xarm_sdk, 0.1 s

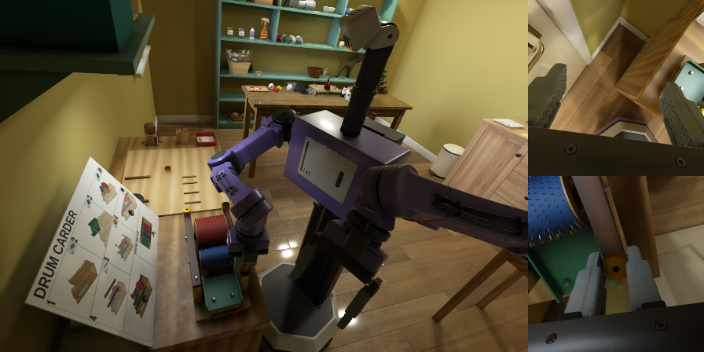R 471 57 110, -1 -1 -100, -88 48 1, 24. L 489 270 295, 50 1 -87, 3 -100 0, 94. Base. Camera 754 355 698, -58 -57 -58, -76 64 13
right.set_servo_cartesian([471.5, 57.1, 109.7, 179.5, -0.7, -118.4])
right.set_gripper_position(221)
left.set_servo_cartesian([489.3, 269.6, 295.2, 179.9, -29.9, 1.8])
left.set_gripper_position(850)
base.move(0.0, 0.0, 0.0)

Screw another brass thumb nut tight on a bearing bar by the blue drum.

right.set_servo_cartesian([472.3, 57.9, 110.6, 179.6, -0.2, -118.8])
right.set_gripper_position(177)
left.set_servo_cartesian([489.5, 269.6, 295.0, 179.8, -29.9, 1.8])
